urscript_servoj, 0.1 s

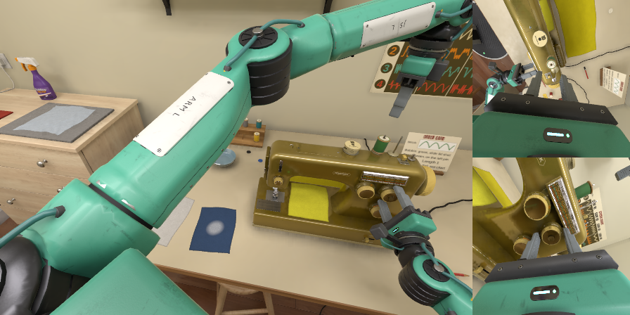R joints 54 37 -79 109 -33 -45 18, 679 -46 205, 91 42 0, 11 -25 96, 50. L joints 108 2 -94 41 -75 101 -56, 748 27 413, 0 -1 -100, 100 -9 0, 38. Torso joints 610. Base. Head 36 39. Camera 126 50 662, 63 46 -63, 59 -81 0
servoj([0.9430, 0.6403, -1.3781, 1.8971, -0.5693, -0.7832, 0.3164]) # right
rq_move(139) # right
servoj([1.8918, 0.0367, -1.6441, 0.7118, -1.3083, 1.7614, -0.9687]) # left
rq_move(168) # left
set_torso([0.610])
set_base([0.000, 0.000, 0.0000])
set_head([0.6298, 0.6808])

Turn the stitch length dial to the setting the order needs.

servoj([0.9411, 0.6388, -1.3775, 1.8936, -0.5712, -0.7812, 0.3184]) # right
rq_move(186) # right
set_base([0.000, 0.000, -0.0001])
